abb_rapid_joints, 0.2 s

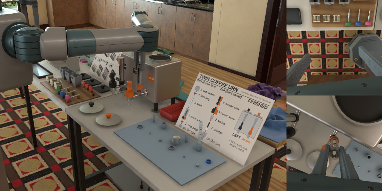R joints 88 29 -85 84 -92 93 -136, 685 -159 258, 0 0 -100, 20 -98 0, 25. L joints 125 80 -98 119 -71 110 -138, 420 474 430, 0 0 -100, 0 -100 0, 128. Torso joints 754. Base. Camera -402 -1267 790, 65 64 -41, 71 -71 1
T_ROB_R: MoveAbsJ [88.3,29.0,-85.5,84.3,-92.1,93.2,-136.1], vmax, fine, tool0;
T_ROB_R: g_MoveTo 24.8;
T_ROB_L: MoveAbsJ [124.9,79.9,-97.9,118.5,-71.4,110.0,-138.4], vmax, fine, tool0;
T_ROB_L: g_MoveTo 128.0;
Set_torso [753.6];
Set_base [0.0,0.0,0.0];

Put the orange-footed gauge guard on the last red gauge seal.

T_ROB_R: MoveAbsJ [87.3,28.2,-85.0,83.9,-93.1,92.8,-136.5], vmax, fine, tool0;
T_ROB_R: g_MoveTo 0.3;
T_ROB_L: MoveAbsJ [124.6,80.0,-98.1,118.9,-71.7,109.6,-138.3], vmax, fine, tool0;
Set_torso [757.9];
